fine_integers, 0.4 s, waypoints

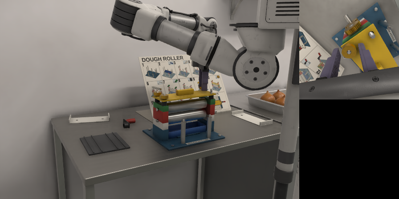R 405 -315 173, 0 0 -100, -36 93 0, 37. Base. Camera 266 776 400, 30 -92 -25, -95 -31 0
40503,-31517,17263,-5699,30872,61,3701,0,0,0

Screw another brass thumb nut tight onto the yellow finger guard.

40489,-31521,17244,-4971,30999,60,1,-6,0,0
